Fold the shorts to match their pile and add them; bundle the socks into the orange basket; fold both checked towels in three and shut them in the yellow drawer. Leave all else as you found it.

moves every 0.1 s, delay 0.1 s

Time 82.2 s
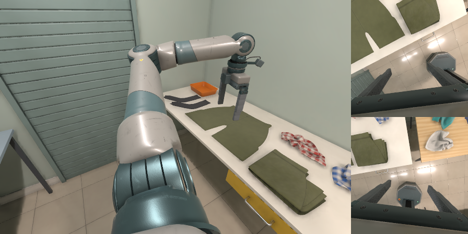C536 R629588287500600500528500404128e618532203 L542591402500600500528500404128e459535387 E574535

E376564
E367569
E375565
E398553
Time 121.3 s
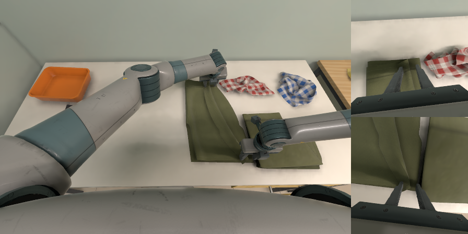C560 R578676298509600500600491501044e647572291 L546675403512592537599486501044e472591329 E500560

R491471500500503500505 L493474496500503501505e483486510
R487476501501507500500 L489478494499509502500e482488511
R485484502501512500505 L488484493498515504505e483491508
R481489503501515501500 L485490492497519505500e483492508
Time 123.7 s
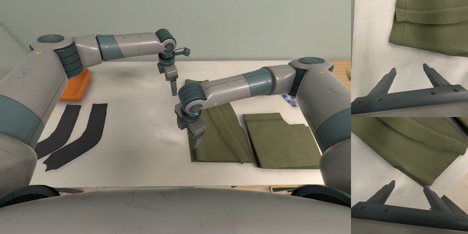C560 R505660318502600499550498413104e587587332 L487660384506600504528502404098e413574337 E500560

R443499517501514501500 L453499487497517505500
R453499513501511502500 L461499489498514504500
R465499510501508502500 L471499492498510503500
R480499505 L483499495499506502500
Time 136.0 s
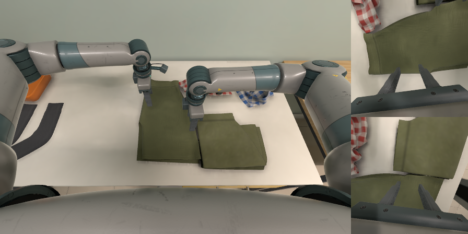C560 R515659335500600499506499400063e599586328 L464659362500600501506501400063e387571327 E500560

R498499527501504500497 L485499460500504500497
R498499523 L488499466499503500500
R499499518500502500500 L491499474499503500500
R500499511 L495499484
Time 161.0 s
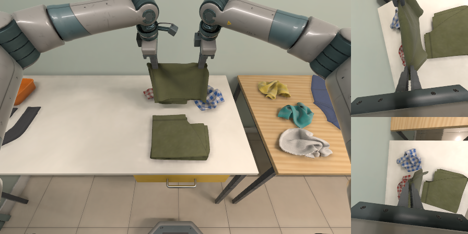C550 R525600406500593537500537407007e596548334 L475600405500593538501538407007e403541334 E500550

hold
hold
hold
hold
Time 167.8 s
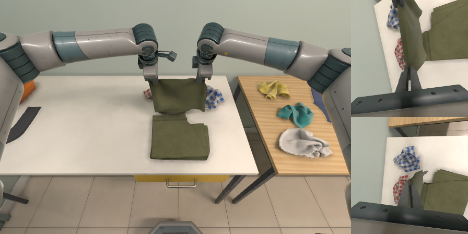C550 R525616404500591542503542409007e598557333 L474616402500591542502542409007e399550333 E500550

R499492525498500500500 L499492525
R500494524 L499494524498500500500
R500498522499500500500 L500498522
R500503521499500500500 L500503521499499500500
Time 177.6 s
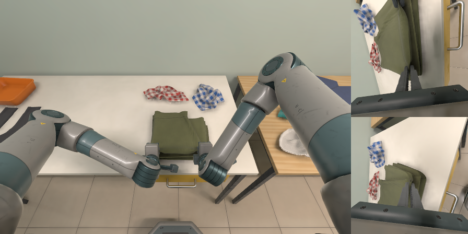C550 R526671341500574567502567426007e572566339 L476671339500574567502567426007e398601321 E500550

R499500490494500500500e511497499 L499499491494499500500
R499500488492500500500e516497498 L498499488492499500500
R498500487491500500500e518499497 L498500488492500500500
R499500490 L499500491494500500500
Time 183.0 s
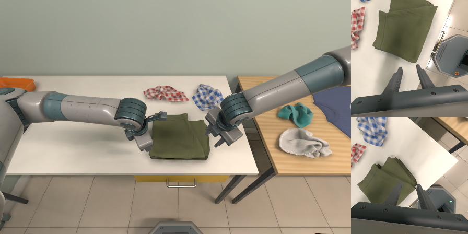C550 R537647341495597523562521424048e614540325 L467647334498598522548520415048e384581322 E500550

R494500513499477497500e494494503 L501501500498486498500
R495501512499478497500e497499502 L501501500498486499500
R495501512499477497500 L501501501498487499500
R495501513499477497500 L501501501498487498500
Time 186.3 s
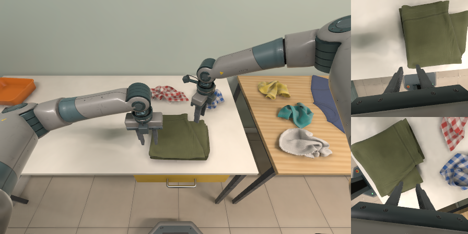C550 R526651373499600500557500582045e591542335 L469651338499600500600501504045e387593319 E500550

B509513508
L498500500 B513519511
B517525514
B521530517
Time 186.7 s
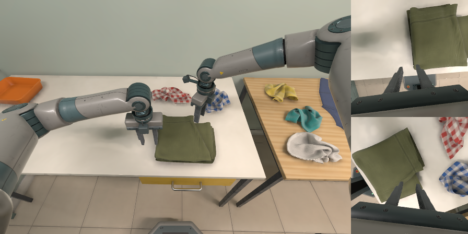C550 R526651373499600500557500582045e593542334 L469651338499600500600501504045e388593319 E500550

B524535521
B527540524
B529544526
B531547528
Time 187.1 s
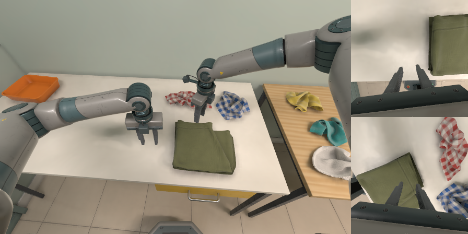C550 R526652373499600500557500582045e591542335 L469651338499600500600501504045e387593319 E500550

B534551530
B536555532
B538558534
B539559535
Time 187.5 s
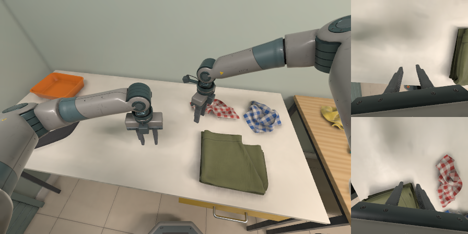C550 R526652373499600500557500582045e591542335 L469651338499600500600501504045e387593319 E500550

B540561536
B540562537
B541563537
B541563537
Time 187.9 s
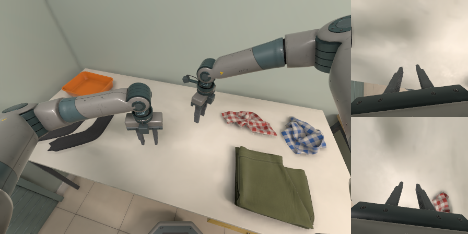C550 R527652373499600500557500582045e596542331 L469651338500600500600500504045e392593318 E500550

B541563536
B540561536
B539559535
B537557534
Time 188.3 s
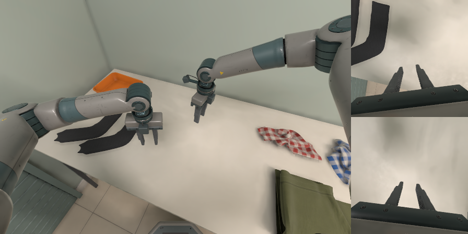C550 R527652372499600500557500582045e592542334 L470651338500600500600500504045e388593319 E500550

B536555532
B534552531
B532548529
B530544526
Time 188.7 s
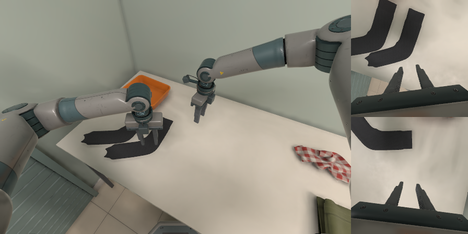C550 R527651372500600500557500582045e592542335 L470651337500600500600500504045e388593319 E500550

B527540523
B524535521
B520530518
B517525515
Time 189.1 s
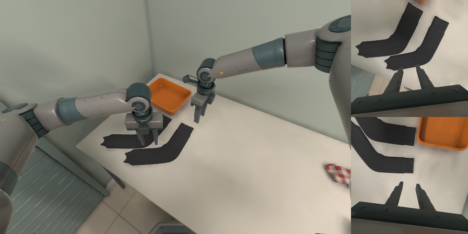C550 R527651372500600500557500582045e592542334 L470651337500600500600500504045e388593319 E500550

B513519511
B509513508
B505508505
hold
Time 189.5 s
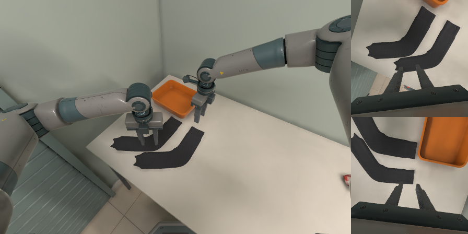C550 R527651372500600500557500582045e593542334 L470651337500600500600500504045e389593319 E500550

hold
hold
hold
hold
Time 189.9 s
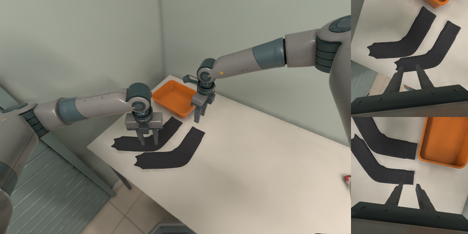C550 R527651373499600500557500582045e591542335 L469651338500600500600500504045e387593319 E500550

hold
hold
hold
hold
E500509
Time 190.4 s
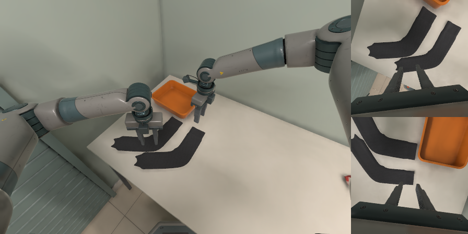C550 R527651373499600500557500582045e592542335 L470651338500600500600500504045e388593319 E500550

E500524
E500535
E500531
hold
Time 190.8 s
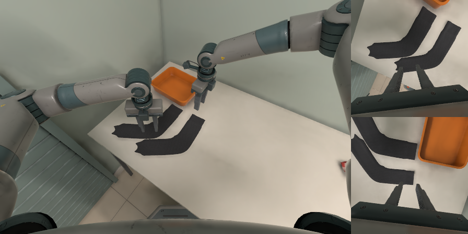C556 R527650374499600500557500582045e592540336 L470650339500600500600500504045e388591320 E500555

hold
hold
hold
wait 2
R499504497 L497504497
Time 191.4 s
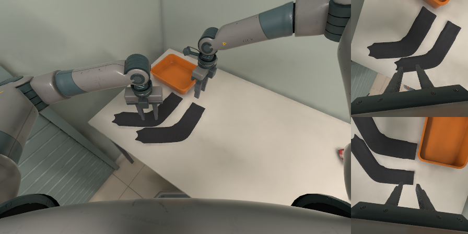C558 R527649375499600500557500582045e592540337 L469649340500600500600500504045e388590321 E500558

R498510495500500500497 L493510494500500500497
R497518493500499500500 L489519490
R496525492 L486525488
R496531491 L485531487
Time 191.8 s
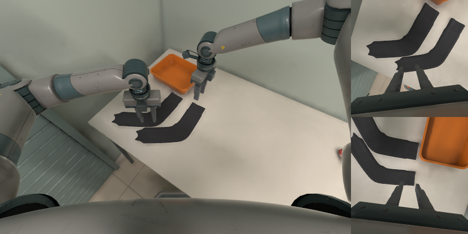C558 R526653373499600500557500582042e591541337 L467653338500600500600500504042e386592319 E500558

R496535491500499500500 L486535488
R497538493500499499500 L489538490
R499539495 L492539493500499500497
R499538496e487525503 L495538495500499500497
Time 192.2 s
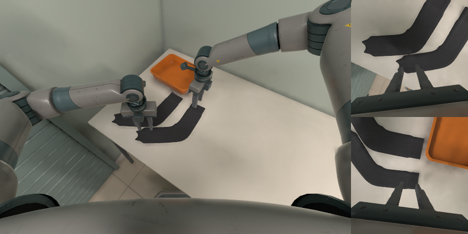C558 R525665371500600500556500583042e589549339 L462665334500600500600500504040e381597313 E500558

R500535497501499500500 L498535497
R500528498 L500528498
R501521499 L500521499
R501512499 L501512499
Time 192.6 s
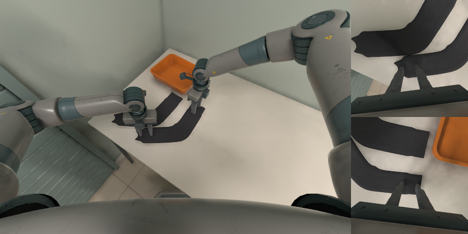C558 R525677370500600500555500583042e585557339 L462677333500600500600500505039e381603309 E500558

hold
hold
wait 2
R500500499 L500500499
R500501499 L500501499
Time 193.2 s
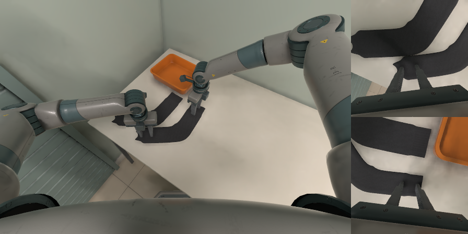C558 R525680370500600500555500584042e584560339 L462680334500600500600500505039e381604308 E500558

R500502499 L500502499
R500502499500500500497 L500502499
R500502499 L500502499
L500502499
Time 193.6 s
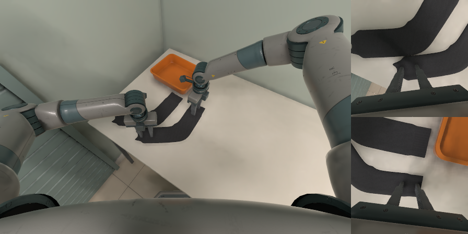C558 R525680371500600500555500584039e584560339 L462680334500600500600500505039e381605308 E500558

hold
hold
R500502499
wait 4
R500501498500500500496 L501502499500500500495
R499501497 L502501499
R499501496500500500494 L503501499500500500495
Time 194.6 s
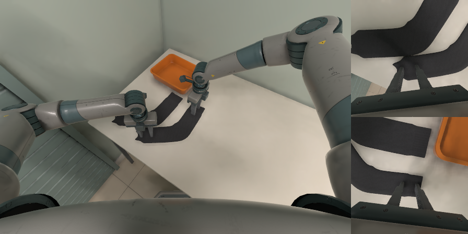C558 R524680371500600500555500583035e584560340 L462680334500600500600500505034e381605308 E500558

R499501495 L504502499
R499502495500500500495 L504502500500500500494
R499502495 L504501500
R498502495500500500494 L504501499500500500494
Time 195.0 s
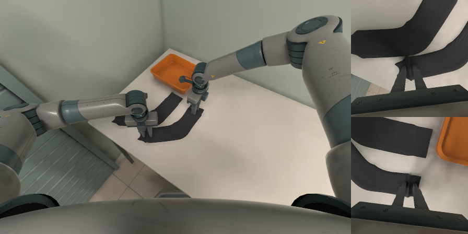C558 R524680370500600500555500583024e584560340 L463680334500600500600500505023e382605309 E500558

R498501495 L504502499
R498502495499500500494 L504502499500500500495
R499502495 L504502499
R499502495500500500496 L504502499500500500496
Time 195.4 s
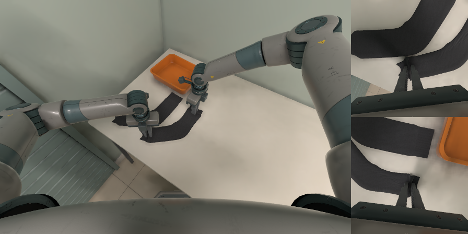C558 R523680369500600500555500583012e583560340 L464680334500600500600500505012e383606309 E500558

R499502495 L505502499
R499502495500500500495 L505502499500500500495
R498502495 L505502500
R499502495
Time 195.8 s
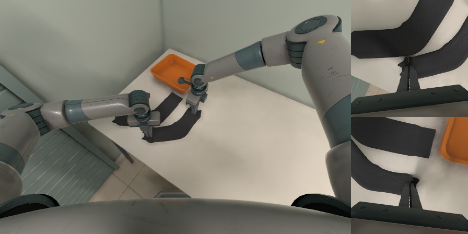C558 R523680368500600501555499583003e583560340 L465680334500600500600500505003e384606310 E500558

R499502496
L501501499
hold
hold
hold
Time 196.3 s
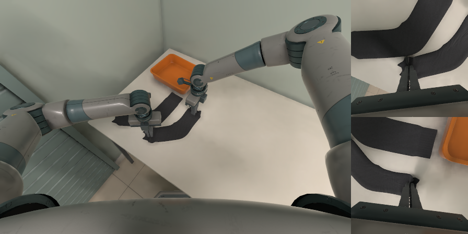C558 R522680367500600500555500583003e583560340 L466680334500600500600500505003e385606310 E500558

R500497498 L500497499
R500492498 L500492499
R499485499 L498485500
R498479500 L497479501
R496475501500500501500 L495475502
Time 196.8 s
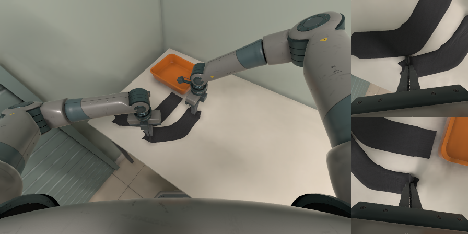C558 R522676367500600500555500583003e584557339 L466676334500600500600500505003e384604310 E500558

R494475501 L494475504500501500500
R493478503 L492478505
R491481504499501500500 L490482506
R488484506 L488484508500501501500
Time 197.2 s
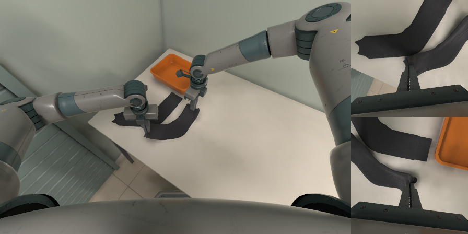C558 R520669368499600500555500583003e584554340 L464669336500600500600500504003e382601311 E500558

R486485507500502500500 L485485510500502501500
R483487509 L482487512
R481489511501502500500 L479489514500502500500
R480492511500502500500 L477491515
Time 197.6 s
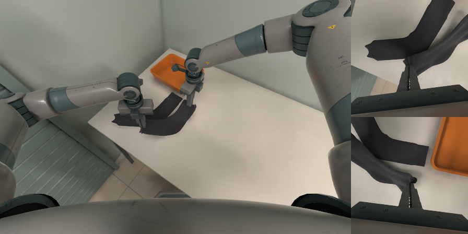C558 R514664371500600499557501582003e579551341 L457664340500600500600500502003e378596311 E500558

R481494511 L478494514500502500500
R483496509500502500500 L481496512
R486497507 L486498510
R493498504 L492498505
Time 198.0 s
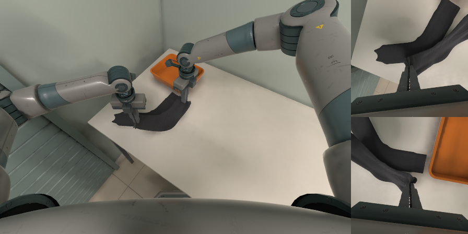C558 R508663375500600499559501581003e575552342 L451663344500600500600500500003e374593309 E500558

hold
hold
L501499499
hold
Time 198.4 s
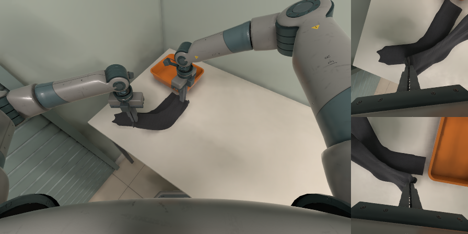C558 R507663376500600499559501581003e573552342 L449663345500600500600500500003e373593309 E500558

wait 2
R496499499 L496499500
R492500499e490502501 L491499500
R485500498e483502502 L484500501500501500500
R482500498501501500500 L479500502
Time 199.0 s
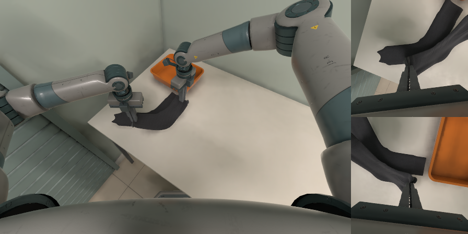C558 R505663376500600499559501581003e570552342 L447663346500600500600500500003e371592307 E500558

R478501499 L476501503
R478502500501502500500 L476502503500501500500e486491491
R479503501 L477503504500502500500
R481504502501502500500 L479504505
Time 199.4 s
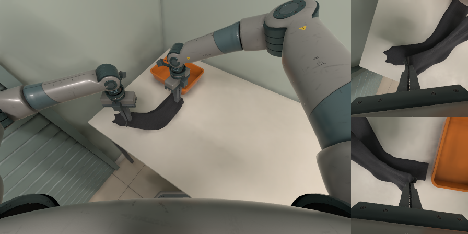C558 R499664376500600500560500580003e565553343 L440664347500600500600500499003e367590304 E500558

R484505503 L482504506500502500500
R486505504501502500500 L485505506
R489507505 L489506507
R492509507 L491509508
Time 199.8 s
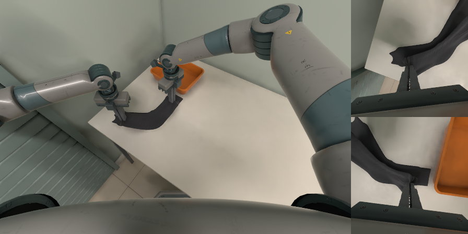C558 R492666377500600500561500579003e559556343 L433666349500600500600500496003e363588302 E500558

R495514508 L494514508
R496518508 L496518508
R498520508 L499520508
R500520508 L500519509501501501500
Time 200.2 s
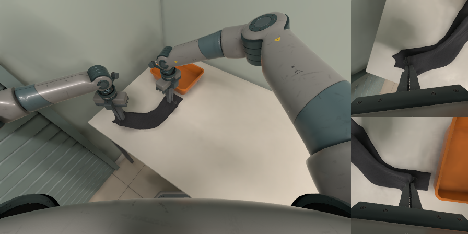C558 R490671380500600500562500579003e554563342 L431671352500600499600500496003e364591301 E500558

R502517510 L503517509
R505514510 L506514509
R506510509 L508511508500500500500
R506507507 L507507506
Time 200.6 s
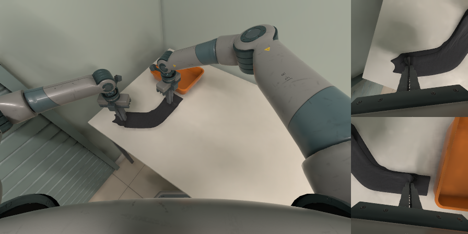C558 R490677383500600500562500579003e552567341 L431677355500600500600500495003e367593302 E500558

R504504504 L505504504
hold
R502500499
hold
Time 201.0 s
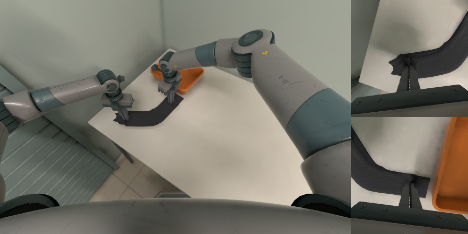C558 R491679385500600501562500579003e551569341 L433679357500600500600500496003e369594304 E500558

hold
L500499499
R502500499499501500510 L500500499500500500510
R502500499499501500505 L500500498501500500505
R502500500 L500500498501500500511
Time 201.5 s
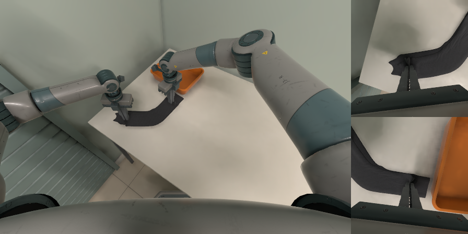C558 R492679385500600500562500578013e551570341 L433679357500600500600500496013e369594304 E500558

Re501512498 L499499498
R503499500500500501514e505518498 L499499499500500500509
R504500500e507518497 L498499499
R505499502500500500507e504513497 L498498500500500500507
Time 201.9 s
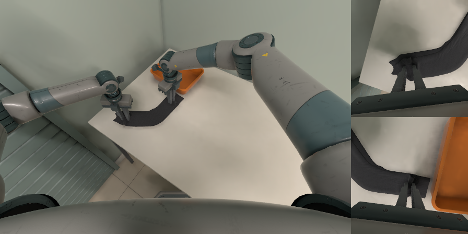C558 R492679386500600500562500578021e553572341 L432679357500600500600500496020e368594303 E500558

R504499501 L497498500
R503499501501500500507 L496499500500500500507
R503498501 L495499499
R503498501501501500507 L495499500500500500508
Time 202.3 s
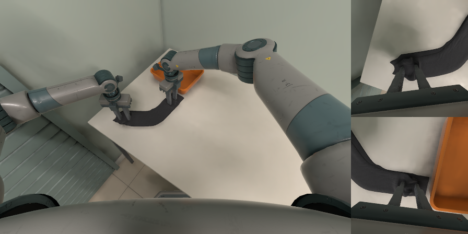C558 R493679386500600500562500578035e555574340 L431679357500600500600500496034e367594303 E500558

Re499506498 L495499500
R502499501 L495499500
L496499500
hold
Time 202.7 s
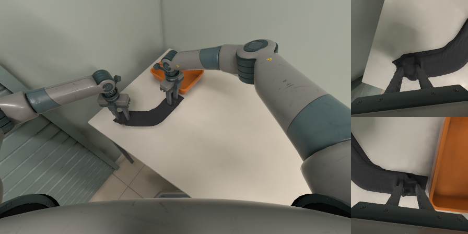C558 R493679387500600500563500578042e555576340 L429679358500600500600500496042e366594302 E500558

R501499498
L501499499500500501497
L501499499500500501509
hold
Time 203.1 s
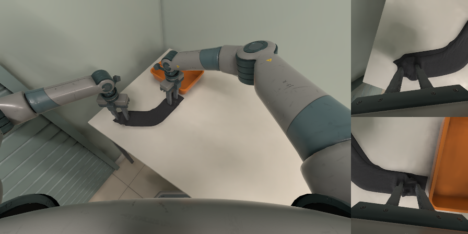C558 R494679387500600500563500578042e555576340 L428679358500600500600500496039e366593302 E500558

R501499499
hold
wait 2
R501494500 L501493499
R501488502 L501487499
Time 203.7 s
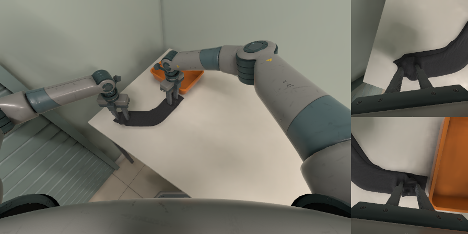C558 R494679387500600500563500578042e555576340 L428679358500600500600500496041e367594302 E500558

R502479503500501500500 L501479499
R503474503500502500505 L501474499500500499500
R503471501500504500500 L502471498
R503471498500505500512 L504471497
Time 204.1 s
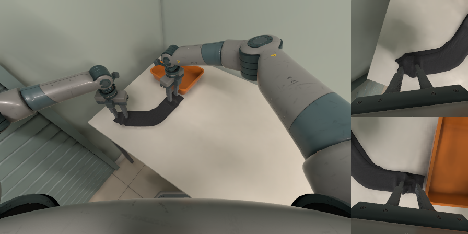C558 R494673389500600500564500577047e557572341 L428673358500600500600500496041e365591302 E500558

R503473493500506500500 L510472494e500488507
R505474489500507500507 L515474492
R508476482500508500500 L522475489
R509477478500508500506 L527478486
